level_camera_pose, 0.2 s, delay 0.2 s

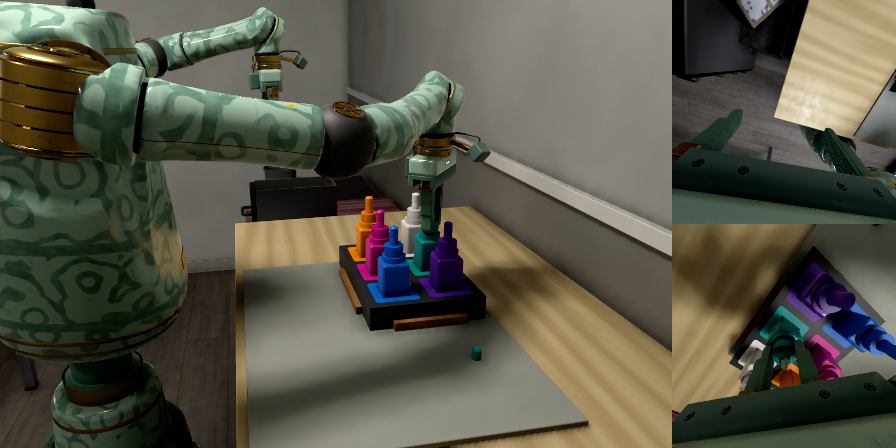R 161 314 912, 0 100 0, -48 0 -88, 29. L -159 196 1328, 1 100 0, 24 0 -97, 110. Base. Camera 449, -1 33 94, 100 2 0
R540578478500600500452500412029 L460549582501600500524500403110 B500500500

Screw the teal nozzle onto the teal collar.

R540579477500600500406500465014
